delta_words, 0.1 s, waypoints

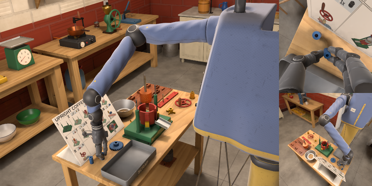R -275 1030 1239, 0 100 0, 6 0 100, 9, tips 0 -16 176, 15 17 178, -15 15 177. Base. Camera 1057, -3 47 88, 100 6 0

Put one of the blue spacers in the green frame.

R down 1 tipnear 1 close 9t500511495i500489496m500491497 B500500500
